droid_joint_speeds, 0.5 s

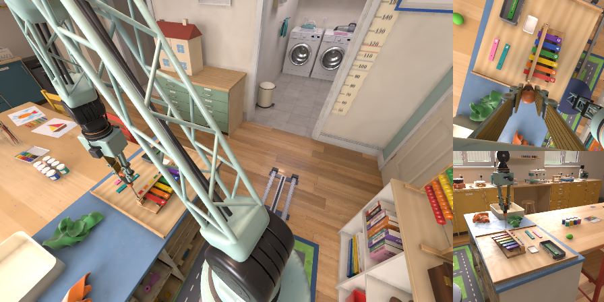R joints 11 33 123 0 24 -113, 643 -117 1013, 1 0 -100, -98 -21 -1, 32. Torso joints 214. Camera 16 136 1648, 32 -65 -69, -90 -44 0

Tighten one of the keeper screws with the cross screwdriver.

[0.00, 0.02, 0.01, 0.00, -0.02, -0.01, 1.00, 0.000]
